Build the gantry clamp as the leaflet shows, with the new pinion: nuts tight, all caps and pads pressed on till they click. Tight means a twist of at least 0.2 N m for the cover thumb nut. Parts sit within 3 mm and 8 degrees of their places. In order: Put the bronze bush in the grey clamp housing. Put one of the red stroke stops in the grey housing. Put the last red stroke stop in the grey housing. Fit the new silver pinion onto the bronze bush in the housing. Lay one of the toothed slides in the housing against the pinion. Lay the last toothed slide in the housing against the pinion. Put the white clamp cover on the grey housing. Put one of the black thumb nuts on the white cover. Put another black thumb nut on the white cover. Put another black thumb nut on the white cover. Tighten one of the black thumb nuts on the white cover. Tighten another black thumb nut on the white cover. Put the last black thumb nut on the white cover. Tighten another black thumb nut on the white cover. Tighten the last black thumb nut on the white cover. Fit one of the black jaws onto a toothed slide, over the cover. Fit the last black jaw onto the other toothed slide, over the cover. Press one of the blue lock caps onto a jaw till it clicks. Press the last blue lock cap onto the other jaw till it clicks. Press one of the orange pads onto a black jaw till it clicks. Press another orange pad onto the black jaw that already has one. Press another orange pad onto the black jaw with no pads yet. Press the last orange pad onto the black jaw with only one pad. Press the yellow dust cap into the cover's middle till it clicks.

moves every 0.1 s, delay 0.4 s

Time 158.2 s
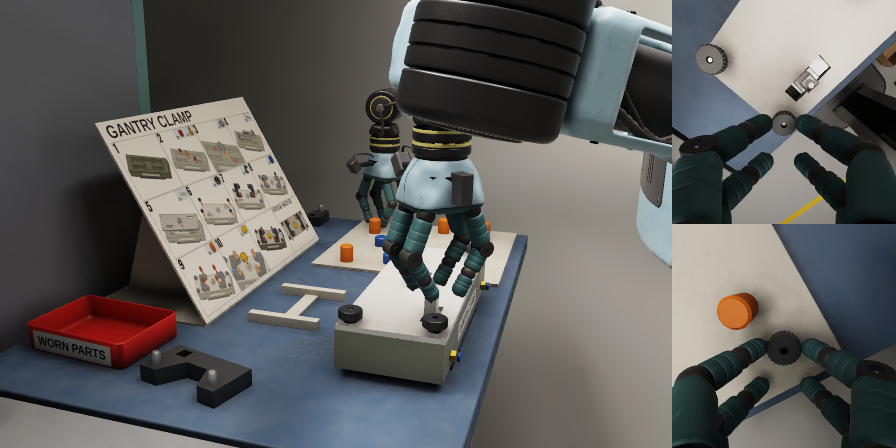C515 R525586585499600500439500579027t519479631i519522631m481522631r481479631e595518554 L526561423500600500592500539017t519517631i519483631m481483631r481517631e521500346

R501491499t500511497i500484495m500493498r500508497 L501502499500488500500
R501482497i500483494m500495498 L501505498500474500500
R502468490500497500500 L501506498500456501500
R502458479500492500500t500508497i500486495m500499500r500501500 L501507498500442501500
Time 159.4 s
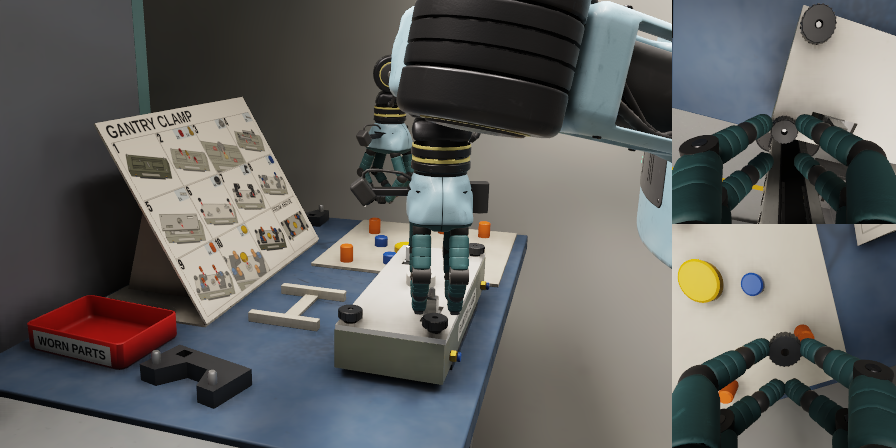C515 R526570565499600501421499561021t519482630i519519631m481507627r481494627e602512556 L526565422500600500497500600017t519517631i519483631m481483631r481517631e521500347

R504492423499471499500e479494493 L501507500500428500500
R504492423499471500500e475495491 L500507500500428500500
R504493426499471500500e471495488 L501507499500428500500
R505495432499474499500e470496487 L501506499500427501500e500497501
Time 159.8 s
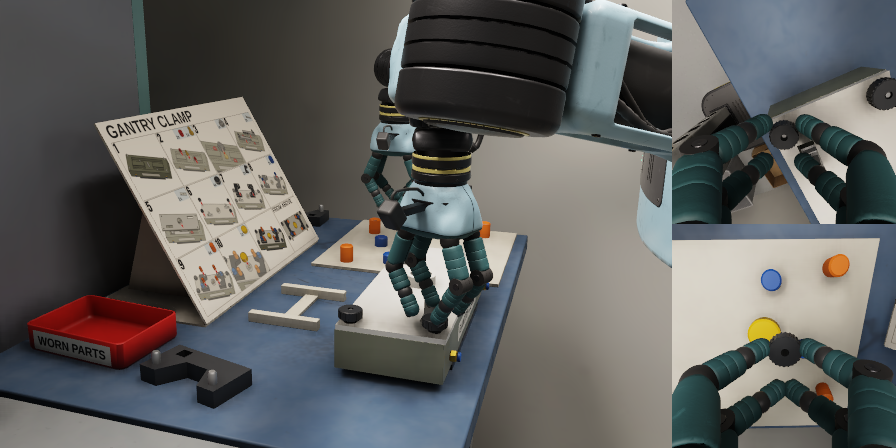C515 R527567540499600501405499531020t519483631i519519631m481507627r481495627e602511556 L526568422500600500422500562017t519517631i519483631m481483631r481517631e520500347

R504502450499481499500e476499489 L501504499500427501500e500497501
R503509469499488500500 L501502500500429500500e500495501
R502510485 L501500500501440500500
Rt499511496i500481493m500495498r500505498 L501499500500454500500t500495500i500505500m500505500r500495500
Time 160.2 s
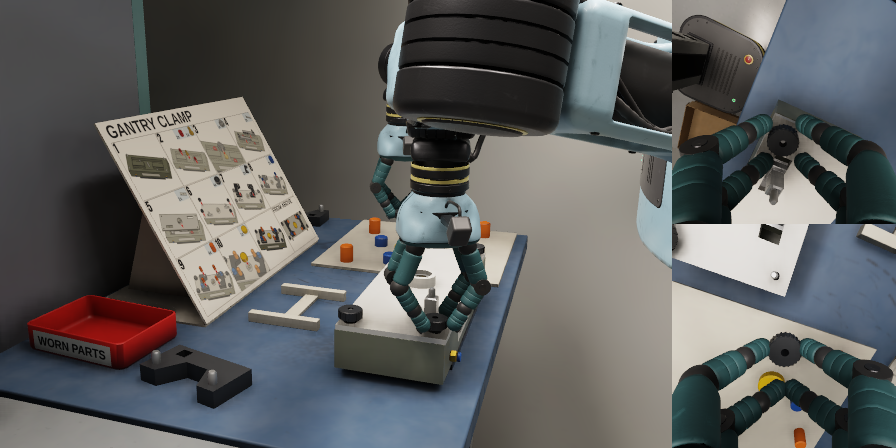C515 R527564514499600501400499497020t519483631i519519631m481507627r481495627e595509554 L526570422500600500402500481017t519517631i519483631m481483631r481517631e520500348

Rt499507498i500487496m500501501r500499501 L501499500500473500500
Rt500506499i500489497m500503502r500497502 L501499500t500495500i500505500m500505500r500495500
Rm500503501r500497501 Lt500495500i500506500m500505500r500495500
L501500500500498500500t500495500i500505500m500505500r500495500
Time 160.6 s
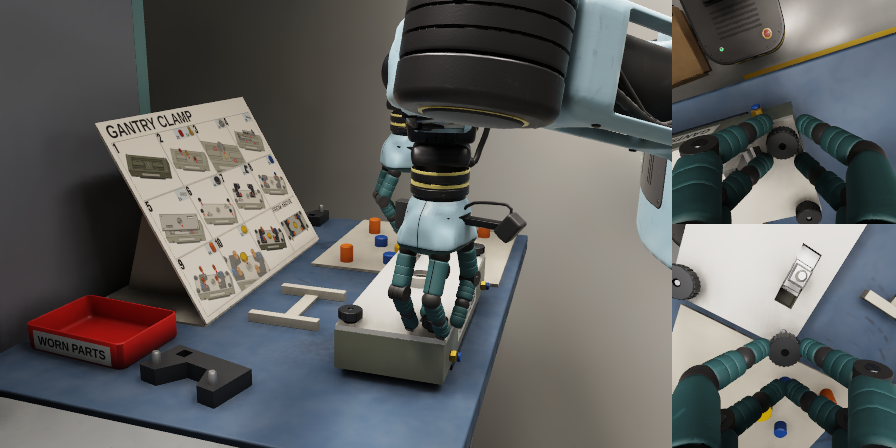C515 R528567504499600501401499483020t519483631i519519631m481507627r481495627e588509551 L526571422500600500445500417017t519517631i519483631m481483631r481517631e520498348

Rt500507498m500501500r500499500 Lt500495500i500506500m500505500r500495500
Lt500495500i500500499m500505500r500495500
Lt500497499i500505498m500504499r500496499
Lt500492496i500513494m500511495r500488495
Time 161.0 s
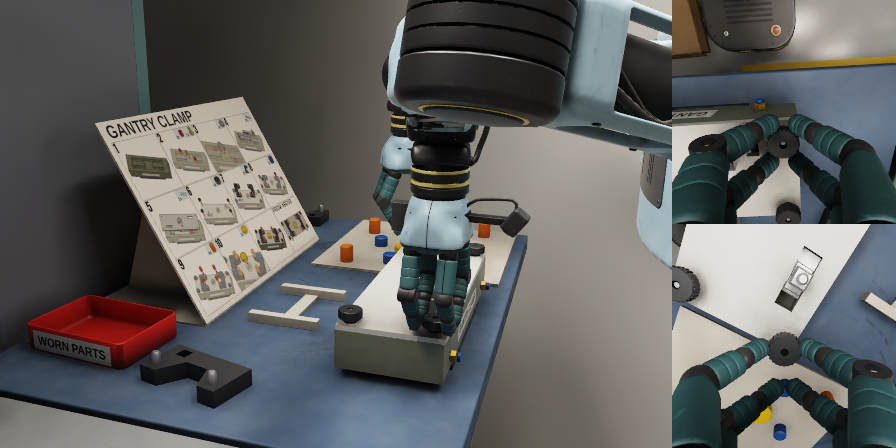C515 R528567503499600500401499483022t519482631i519519631m481509628r481492628e588509551 L526571422500600500460500409005t519510631i519489631m481489631r481511631e520498348

Lt500489494i500518492m500516492r500484492
hold
hold
Lm500514493
hold
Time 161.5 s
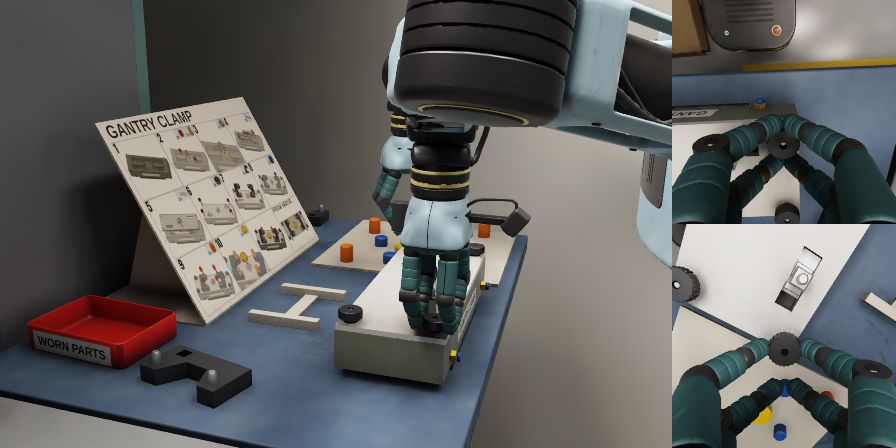C515 R528567503499600500401499483022t519482631i519519631m481510628r481492628e588509551 L526571422500600500461500408000t519506631i519492631m481493631r481507631e520498348

R501500500
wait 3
R501500500500500499500
R501502500
R501504500
R501505499
R501505499
R501506499
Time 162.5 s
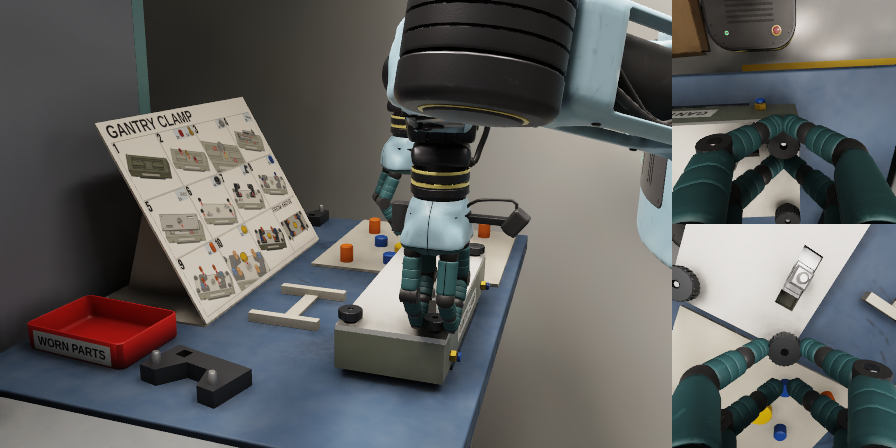C515 R528567503500600500401500483022t519482631i519519631m481510628r481492628e588509551 L526571422500600500461500408000t519505630i519493631m481494631r481506631e520498348

R501499500t500508497i500486495m500497499r500503499
Rt500509497i500484494m500496498r500504498
hold
hold
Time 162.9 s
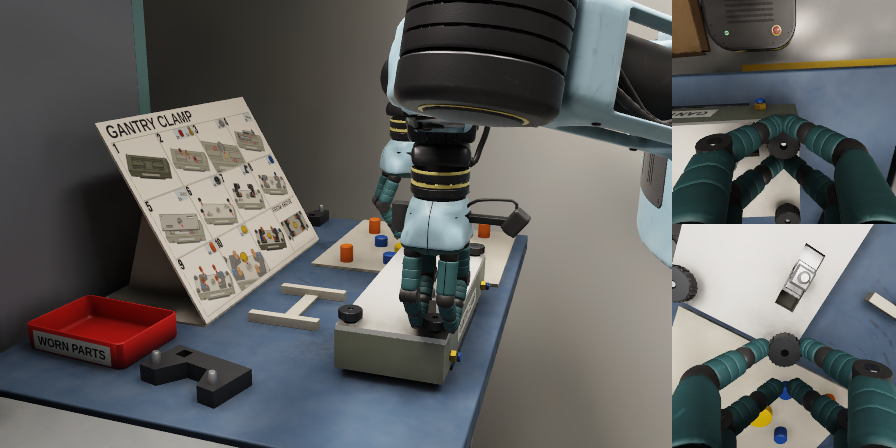C515 R528568503500600500401500483021t519482631i519519631m481510628r481492628e588510551 L526571422500600500461500408000t519505630i519493631m481494631r481506631e520498348

hold
hold
Rt500507497i499487495m500500501r500500501
R501500499t500506498i499489496m500502501r500498501
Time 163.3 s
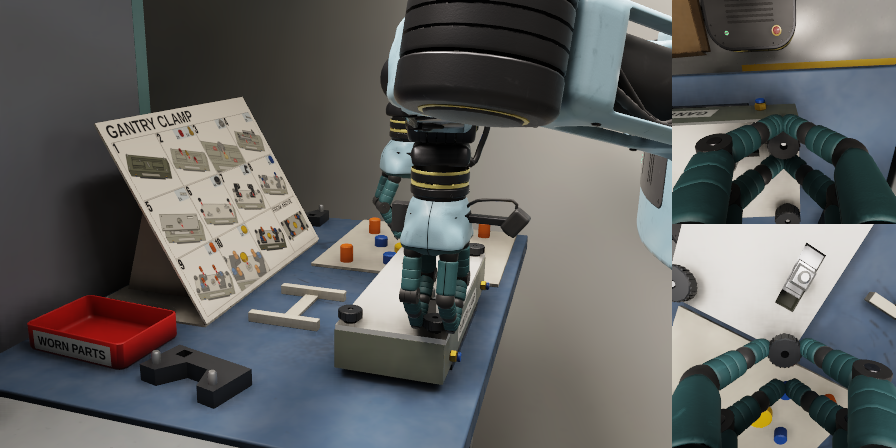C515 R528568504500600500401500483021t519482631i519519631m481508627r481494627e588510551 L526571422500600500461500408000t519505630i519493631m481494631r481506631e520498348

R501501498i499489496
R502502498
R501504499i499490496
R501505500
R501506500t500507497i499488496m500499499r500501499
R501507499t500509497i499486495m500497498r500503498
R500498500t500508498i499487496m500498499r500502499
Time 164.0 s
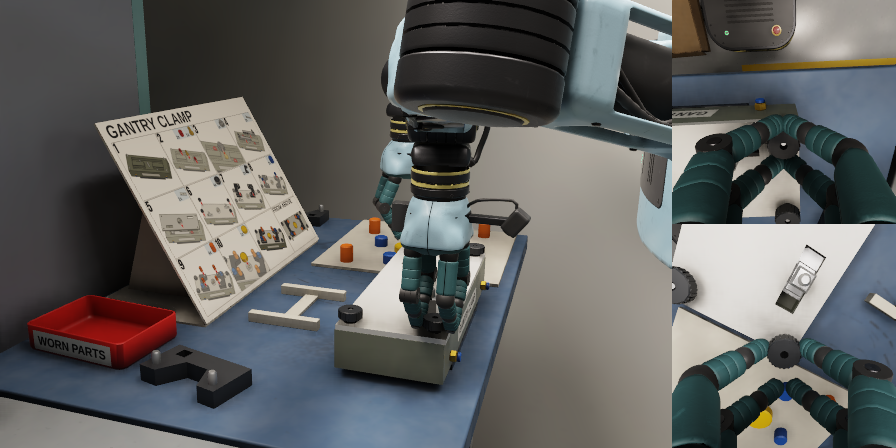C515 R528569503500600500401500483021t519482631i519519631m481509628r481492628e588510551 L526571422500600500461500408000t519505630i519493631m481494631r481506631e520498348

R501494500i499488496m500499500r500501500
Ri499488496
R501498500i499488496
hold
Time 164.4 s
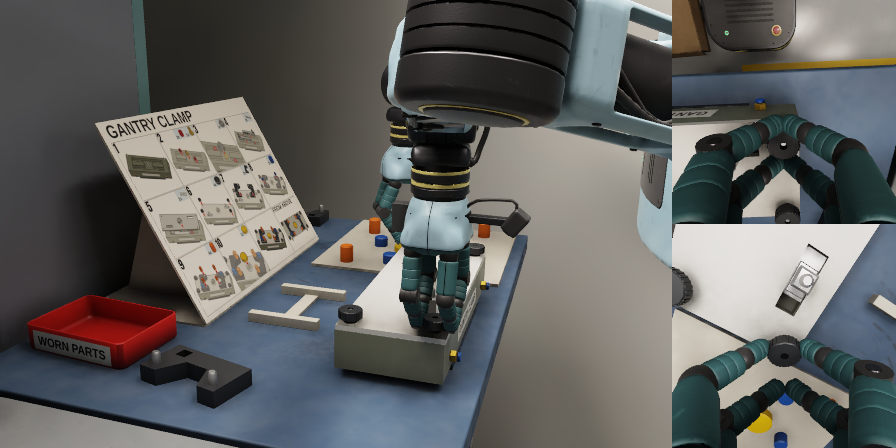C515 R528571503500600500401500483020t519482631i519519630m481508627r481493627e588511551 L526571422500600500461500408000t519505630i519493631m481494631r481506631e520498348

hold
R501496500t500506498i499490498m500502501r500498501
R501493499i499490498
R501493499i499490497
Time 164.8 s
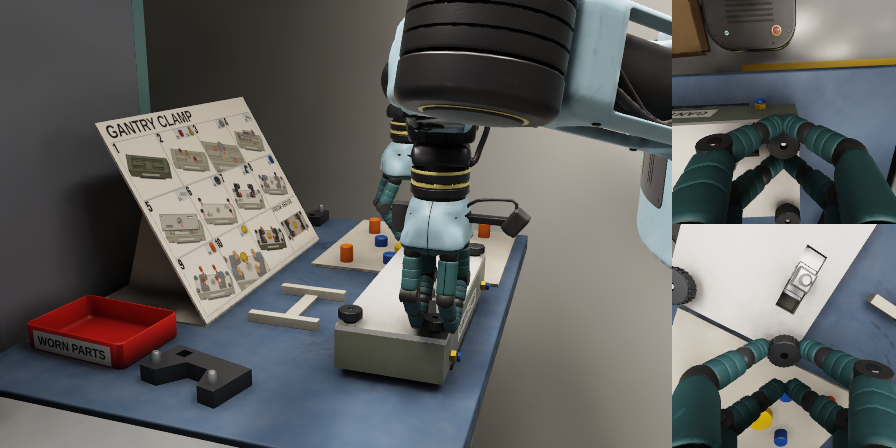C515 R528569503500600500401500483020t519482631i519519630m481508628r481493627e588510551 L526571422500600500461500408000t519505630i519493631m481494631r481506631e520498348

Ri499489496
Ri499489496
Ri499490497
R501499500i499490497
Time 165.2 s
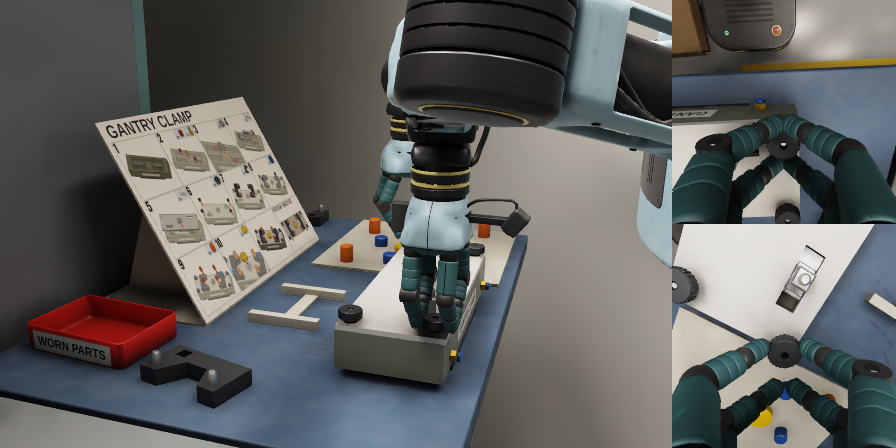C515 R528568503500600500401500483021t519482631i519519631m481509628r481492628e588510551 L526571422500600500461500408000t519505630i519493631m481494631r481506631e520498348

Ri499490497
R501499500501499501500i499490497
R501500499502499502500i499490497
R501500498504500502500i499490497
R501500497505500502500i499490497
R501501497i499490497
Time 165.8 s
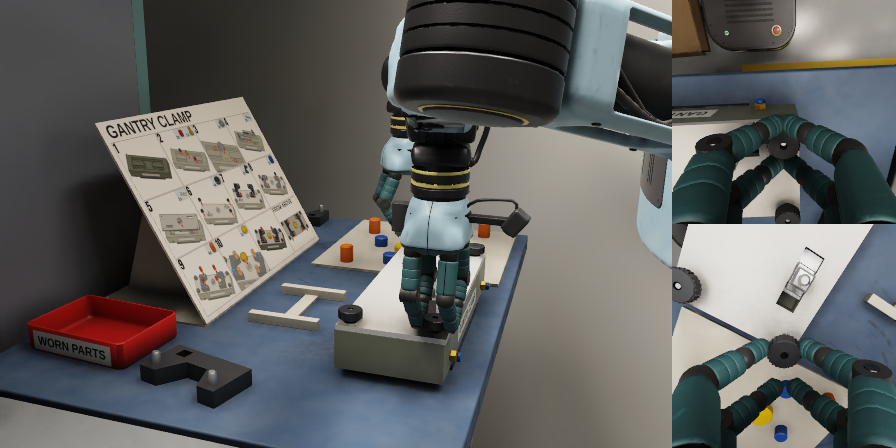C515 R528567503500600500401500483021t519482631i519519631m481510628r481491628e588510551 L526571422500600500461500408000t519505630i519493631m481494631r481506631e520498348

R501504498503500501500i499490497
R501506499i499490497
R501506500i499490497
R501506500i498490497
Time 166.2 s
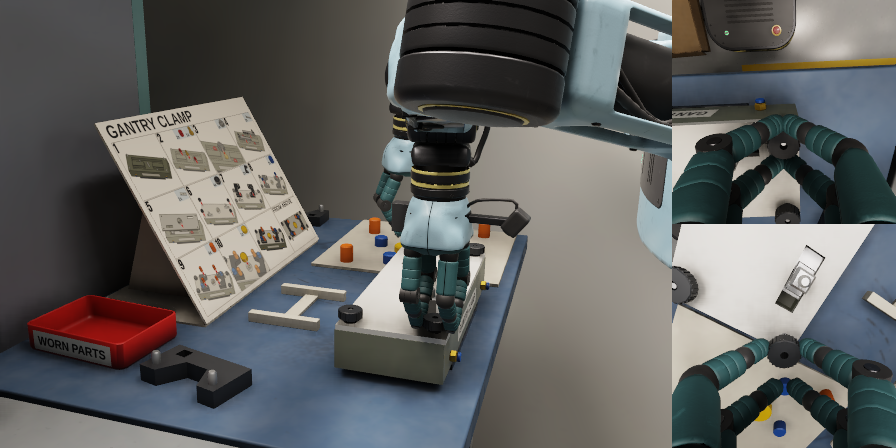C515 R528567503498600505402499482021t519482631i519519631m481510628r481491628e587509550 L526571422500600500461500408000t519505630i519493631m481494631r481506631e520498348

R501506500i498490497
R501506500i498490497
R501506499i498490497
R501505500i498490497
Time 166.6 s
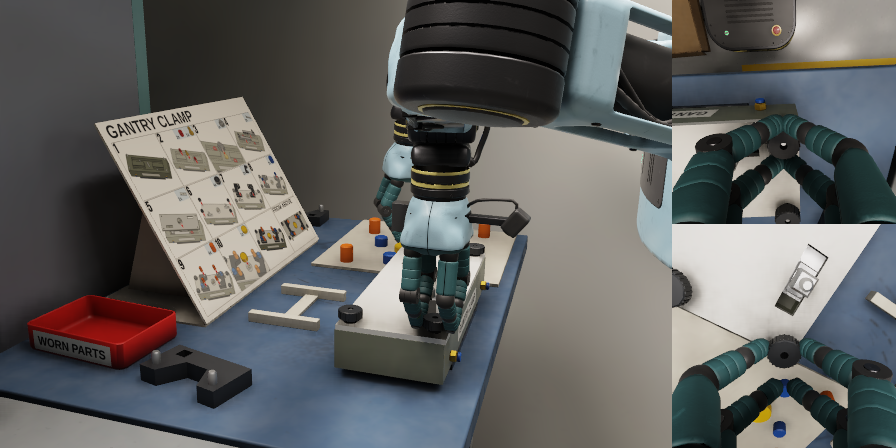C515 R528569503498600507402499482021t519482631i519519631m481510628r481491628e587510550 L526571422500600500461500408000t519505630i519493631m481494631r481506631e520498348

R500504500t500508498i498488496m500498499r500502499
R501499500t500510496i498485494m500495497r500505497
Rt500510497i498485495
Ri498485494
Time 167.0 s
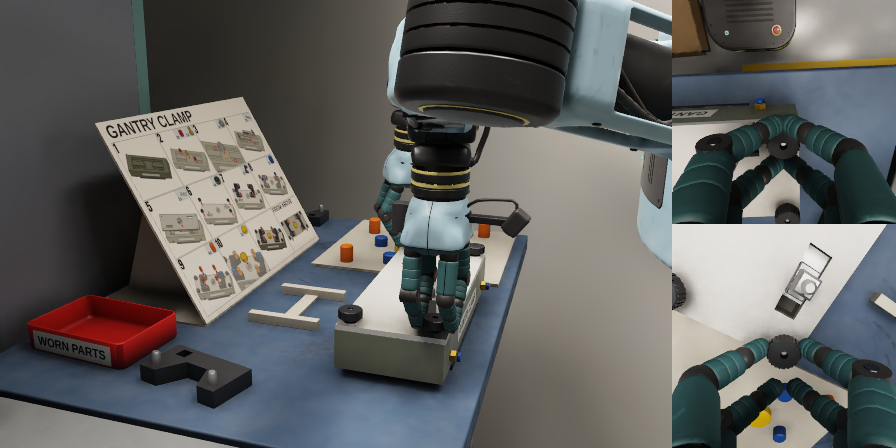C515 R528571502497600507402499482021t519482631i519519631m481510628r481491628e586511550 L526571422500600500461500408000t519505630i519493631m481494631r481506631e520498348

Ri498485494m500497499r500503499
Ri498485494
Ri498485494
R500500501498502499500t500511497i498484494m500496499r500504499 L501500500500505500500t499487494i500521489m500520489r500480489
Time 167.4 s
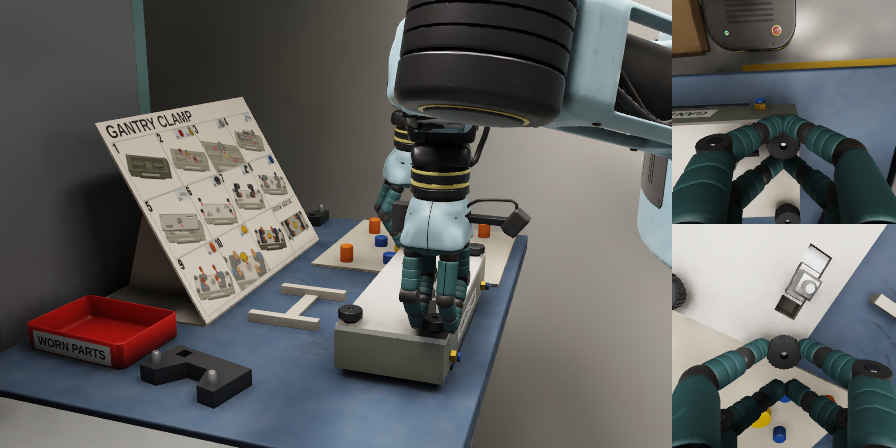C515 R528571502497600506402499482020t519482631i519518631m481507627r481494627e586511550 L526571422500600500461500408000t519505630i519493631m481494631r481506631e520498349

R501500503495506498500t500513495i498480492m500493497r500507497 L501500500500516500500t499482490i500529482m500528482r500472482
R501500504493513498500t500514495i498480492m500492497 L501499500500531500500t499481489i500530481m500528481r500472481
R503499503495521499500t500516493i498476489m500489494r500511494 L501499500500549500500i500527482
R504499503497527500500t500519491i498472486m500485491r500515491 L501499501500563500500t500483489i500529479m500527480r500473480e499503500
R505499502499530500500t500522490i499468483m500482489r500518489 L501499501500570500500t500481487i500533475m500530477r500469476
R505499501500532500500t499524488i499465480m500479486r500521486 L501499500500573500500t499479486i500537471m500533474r500466473e500501500
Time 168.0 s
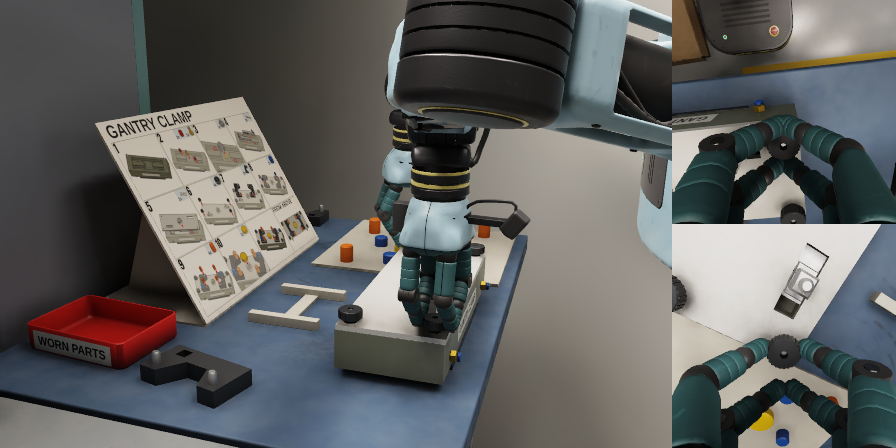C515 R528571503499600503401500486020t519482631i519518631m481507627r481495627e587511550 L526571422500600500451500413000t519502629i519496630m481497630r481503630e520499349

R505499501500532500500t499527486i499462476m500476483r500524483 L501499500500573500500t499478485i500538468m500534472r500464470
R505499501500532500500t499528485i499461474m500474482r500526481 L501500500500573501500
R505499500500532500500i499461474 L501500500500574501500e499503499
R505499500500532500500i499461474 L501500500500574500500
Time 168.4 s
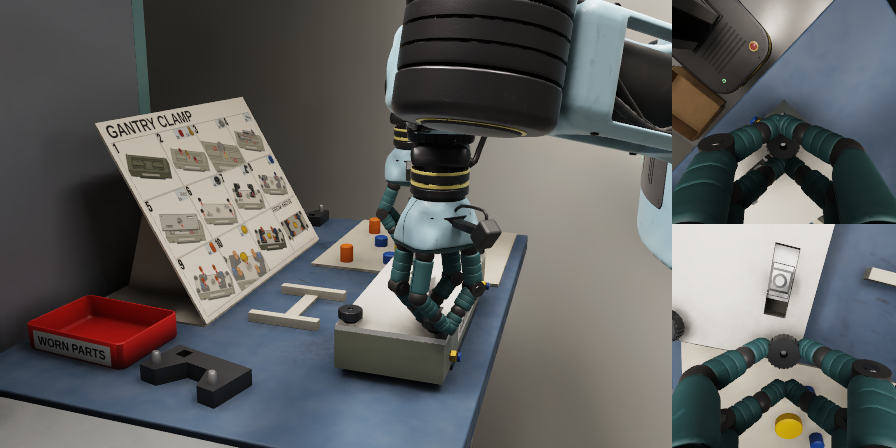C515 R530571503500600500401500517019t519483631i519518630m481506626r481495627e589512551 L526571422500600500405500468000t519501628i519494631m481498629r481504630e520500348

R505499500500532500500i499461474 L501500500500574500500m500532473e500501499
R505499499500532500500 L501500500500573500500
R505499499500532500500 L501500499500573500500i500540467
R505499498500532500500e500497500 L501500499500573500500r500462468e500502499
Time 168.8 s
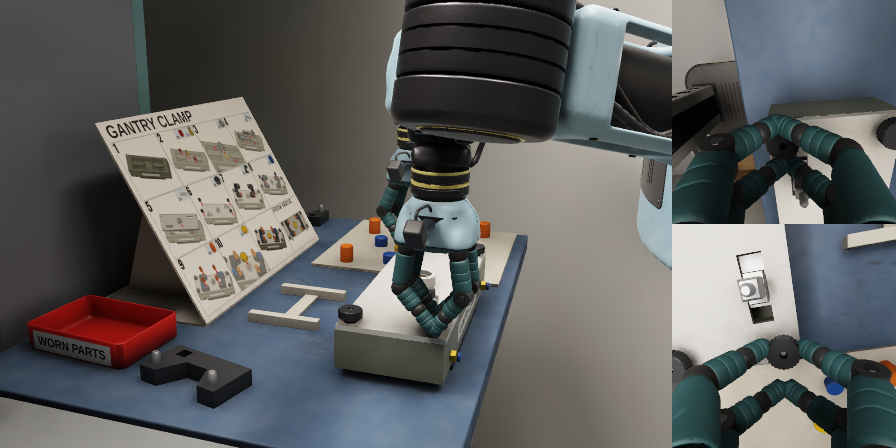C515 R531572502500600500415500552018t519483630i519517630m481505626r481496626e589512551 L526571423500600500415500553000t519499627i519494632m481499628r481505631e520501348

R505499498500532499500 L501499499500574500500
R504498498500532499500 L501499499500574500500i500541466m500531474r500461467
R504498497500532500500 L500499499500574500500e500502499
R504499497500531500500 L500499500500573500500
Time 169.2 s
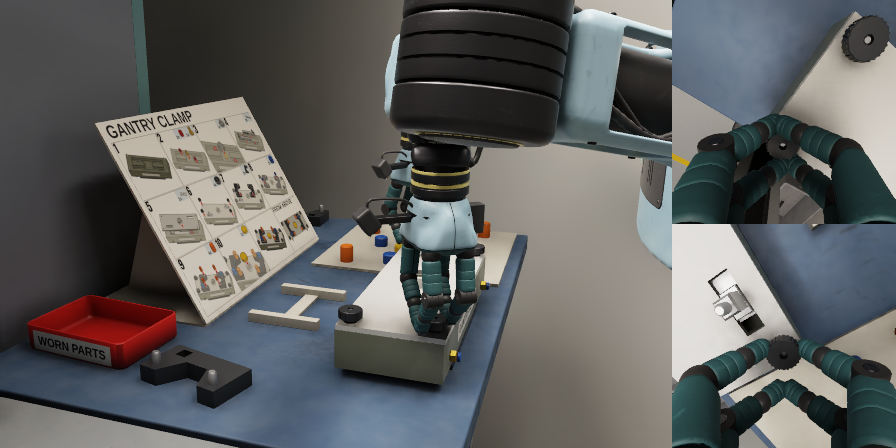C515 R532572501500600500436500577018t519483630i519517630m481505626r481496626e590512552 L526571423500600500475500597000t519499627i519492632m481499628r481506632e520501348

R504499497500531500500 L500499500501573500500
R503499496500532500500 L500499500501573500500e501500499
R503499496500532500500 L500499500501574500500
R502498496500532500500 L500499500500574501500
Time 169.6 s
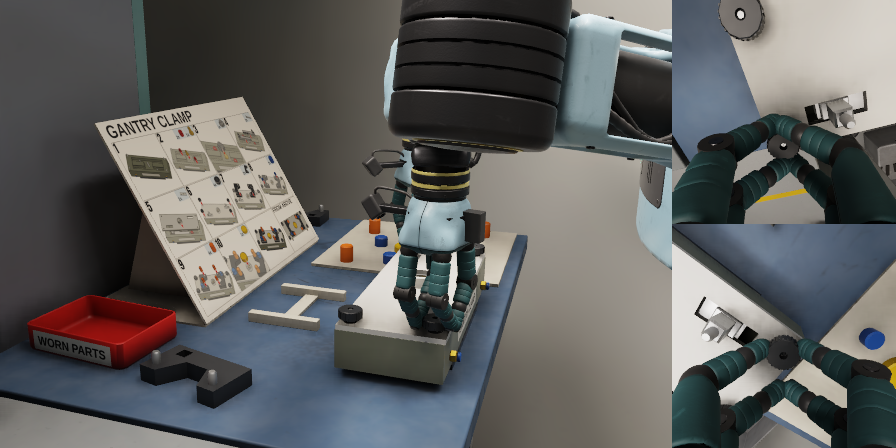C515 R532572500500600500473500596018t519483630i519517630m481505626r481496626e589511551 L527571422500600499568500574000t519499627i519492633m481500628r481508632e520502348

R502498496500531500500i499461474e497495498 L500499500500573501500
R502499496500530500500t500518492i499474487m500484490r500516490e497495498 L500500500500573500500
R502499496500525500500t500503499i500495499m500497499r500503499e497496498 L500500501500573500500
R502499497500519500500t500498500i500502500m500502500r500498500e498500499 L500499501500569500500t499482488i500540468m500529477r500461469
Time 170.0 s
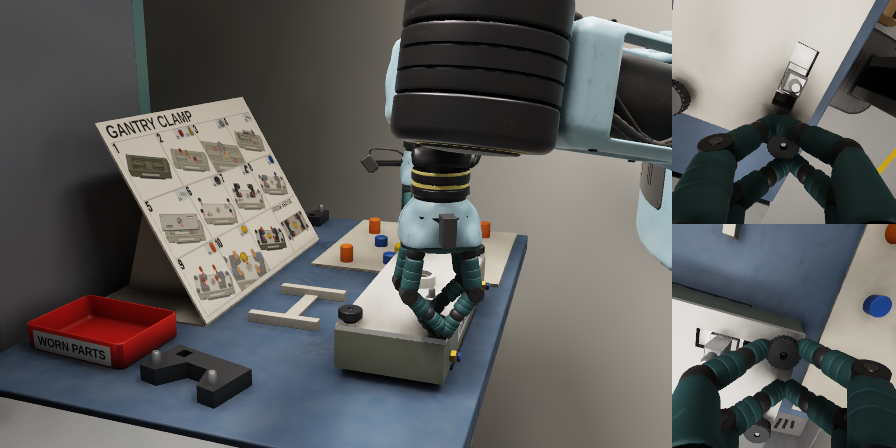C515 R533572498500600500510500599018t519483630i519517630m481505626r481496626e589512551 L527571422500600500600500495000t519499627i519492633m481500627r481508632e520503348

R501499498500511500500t500497500i500504500m500503500r500496500 L501499501500558500500t499492495i500527482m500517489r500474482
R501499500500503500500t500495500i500505500m500508501r500491501 L501499501500538500500t499507502i500506495m500496500r500495495
R498499502500492500500t500495500i500505500m500511503r500488503 L501500501500510500500t499515504i500494499m500486504r500506499
R496499504500481500500t500497500i500503500m500512503r500488503 L501500501500482500500i500494499m500486504e499498501
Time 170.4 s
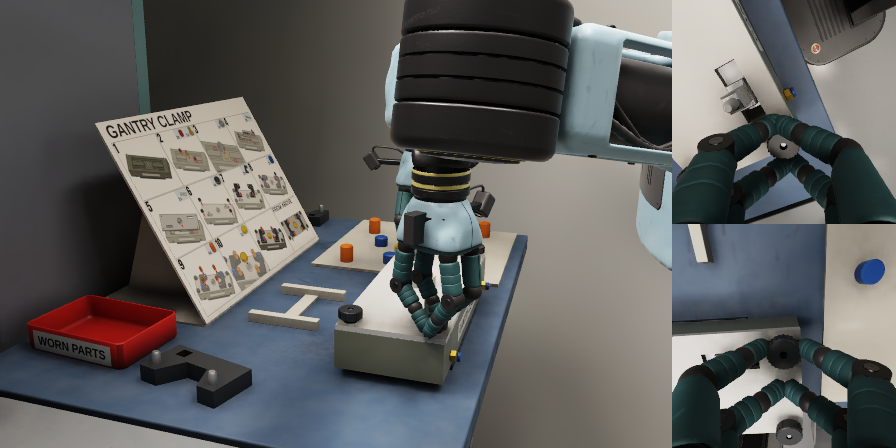C515 R532572497500600500539500592020t519482631i519518631m481506627r481495627e588511550 L527571422500600500569500427000t519499627i519492633m481500627r481508632e520504347

R495500505500469500500t500500501i500501500m500509503r500491503 L501500500500458500500t499511503m500488504
R494500505500461500500t500509500i500496500m500499502r500501502 L501499499500443500500m500492502r500503500
R494500503500457500500t500507500i500491500m500498501r500502501 L501499499500436500500t500501500m500497500e501496500
R494499501500456500500t500506500i500496501m500496501r500504501 L501499500500433500500
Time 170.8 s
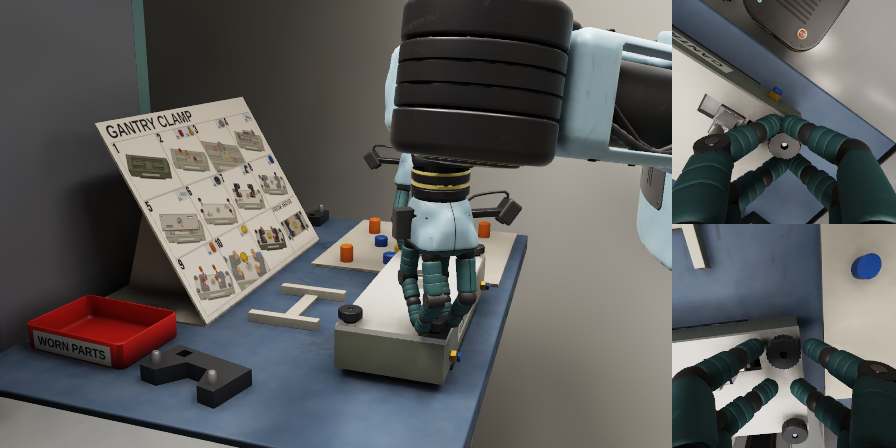C515 R532571497500600500542500591031t519476631i519524631m481515629r481485629e587511550 L526571423500600500527500404002t519508630i519490631m481494629r481510631e520504347

R496499500500456501500t500504500i500496500m500497500r500503500 L501500500500433501500m500501500
R499499500500456501500t500502499i500498499 L501500500500433501500m500501500
R501499500500456501500t500507497i500488496m500489496r500511496 L501500500500433501500
R501499500500456500500t500501499i500498499m500498499r500502499e499498501 L501499500501433500500e501496500
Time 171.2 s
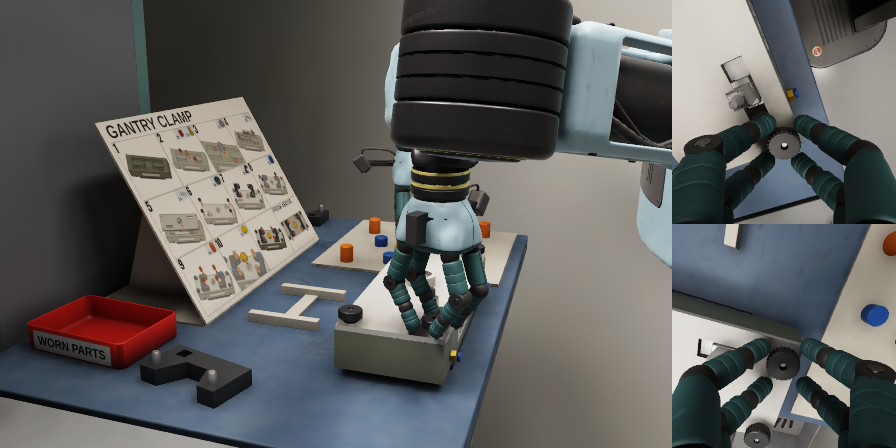C515 R530572499501600500505500600023t519482631i519521631m481518631r481482631e587511550 L526571422500600500574500433013t518515631i519486631m481484632r481514631e520504348

R501500500500456500500t500505499i500492498m500492497r500508497 L501499500501433500500
R501500500500456500500t500508497i500489495m500489495r500512495 L501499499500433500500
R501500500500456500500t500508497m500488495 L501500499500433500500
R501499500500456500500t500494502i500506503m500507503r500493503 L501500500500433500500
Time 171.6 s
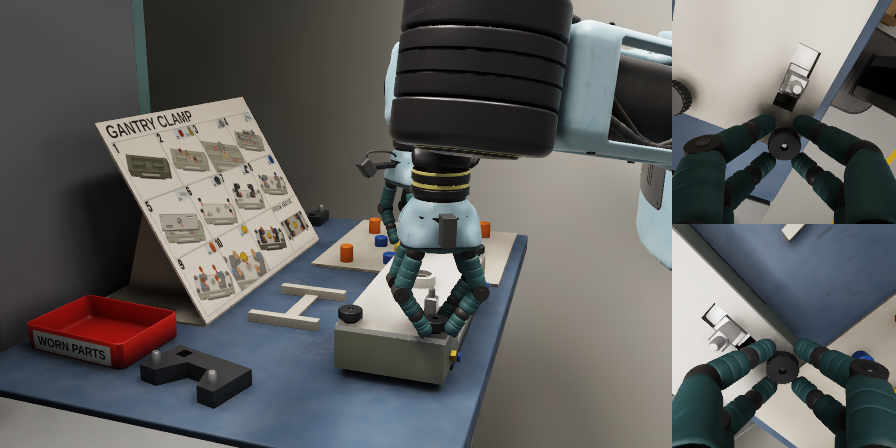C515 R529571499500600500448500585009t519488629i519513629m481512630r481488630e586512550 L526572423500600500599500517013t518515631i519486631m481485631r481515631e520503348

R501499500500456500500t500491504i500509505 L501500500500433500500e500497501
R501499500500456500500t499490504i500510505 L501499500500432500500
R501500500500456500500t499495502i500505502 L501499500500432501500
R501500499500456500500t500505500i500495500m500497501r500504500 L501499500500433500500t500495500i500506500m500505500r500495500
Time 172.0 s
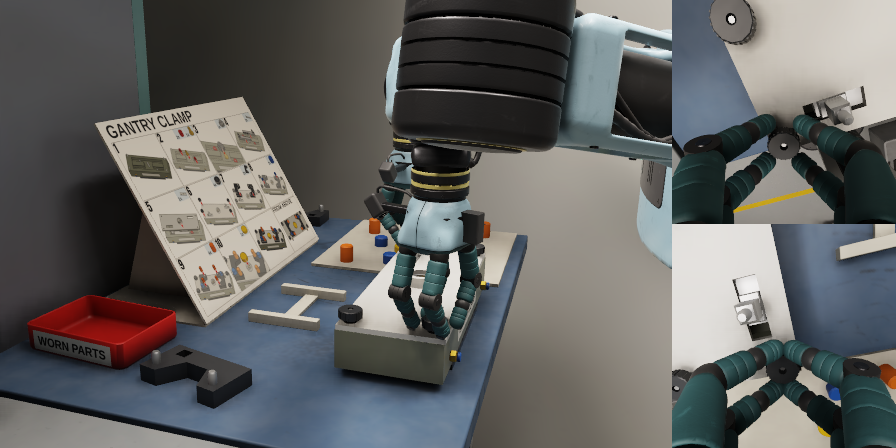C515 R529571499500600500412500547000t519493628i519507627m481506627r481493628e586512550 L526571422500600500557500582013t518515631i519486631m481485631r481515631e520502348

R501500499500456500500t500507499i500493499e499498499 L501500500500433500500e500496502
R501499499500458500500t500507499i500493499m500495500r500505500 L501500499500437500500t500495500m500506500
R501499500500465500500t500506500i500494500m500495500r500505500 L501500499500447500500t500495500i500506500m500506500r500495500
R501499500500475500500t500501500i500495500m500495500r500505500 L501499500500462500500t500495500i500505500m500501500r500495500
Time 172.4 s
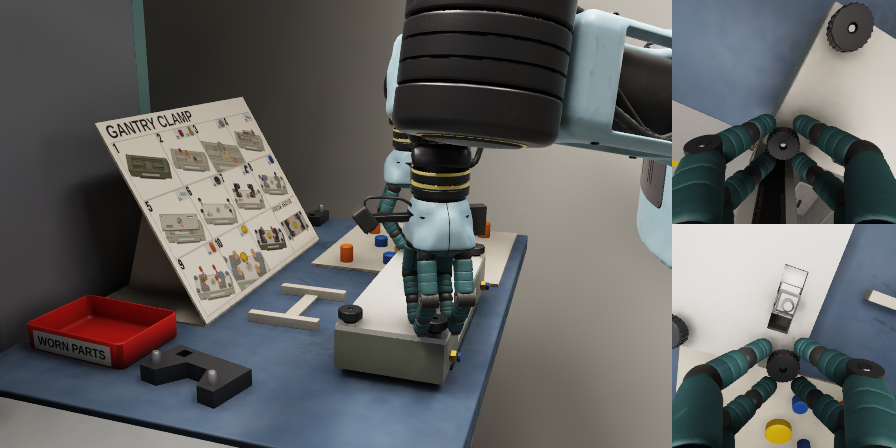C515 R529571499500600500400500496017t518483632i519516632m481514631r481486631e586512550 L526571423500600500479500598013t518515631i519486631m481485631r481514631e520502348

R501499500500486500500i500497500m500495500r500505500 L501499500500478500500t500495500r500498500
Rt500509496i500487493m500488494r500513494 Lt500492496i500513493m500514493r500488494
Rt500518490i500474483m500476484r500525484 Lt500483489i500527482m500530482r500475484
Rt500520488i500471480m500473480r500528480 Lt500481488i500529480m500531481r500473482
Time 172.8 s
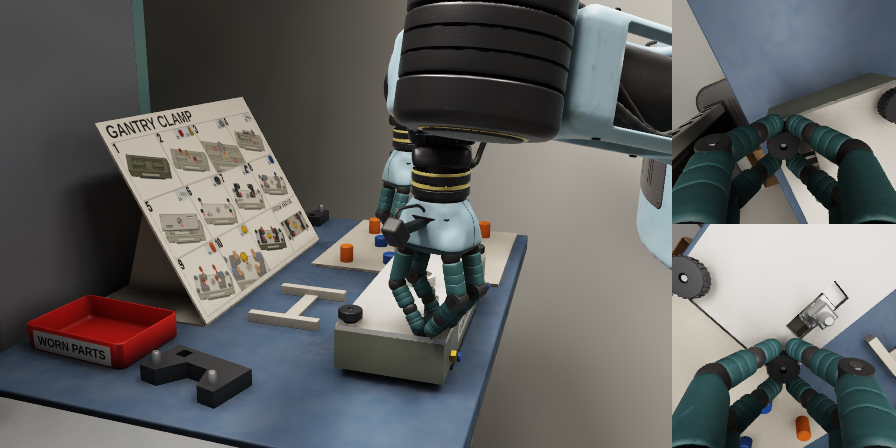C515 R529571499500600500411500455003t518490631i519509631m481509631r481491631e586512550 L526571422500600500424500566001t518509631i519492631m481491632r481510631e520501348

Rt500521487i500468477m500469477r500532477 L501499500t500480488i500529480m500530481r500473482
Rt500522486i500466474m500467474r500534474 Lt500481489m500529481
Rt500519489i500471480m500472480r500529480
Rt499517491i500473482m500473482r500527482
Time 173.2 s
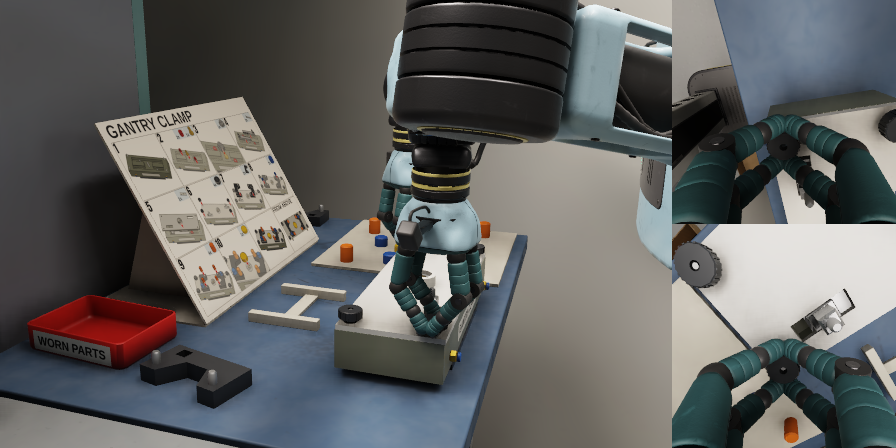C515 R529571499500600500417500444000t519494630i519506630m481505630r481494631e586512550 L526572422500600500413500550000t519506631i519495631m481494630r481505630e520501348

L501498501
Rt499519489i500471480m500471480r500529480
Rt500521487i500468476m500468476r500532476
R501499501t500518490i500472482m500473482r500527482 Lt500478487i500532476m500532477r500470478
Lt500476485i500535473m500535473r500467475
Rt499519489i500471480m500472480r500529480 Lt499474483i500537469m500537470r500464471
R501499501500501500500t499522486i500466474m500467475r500533474 L501498501500501500500
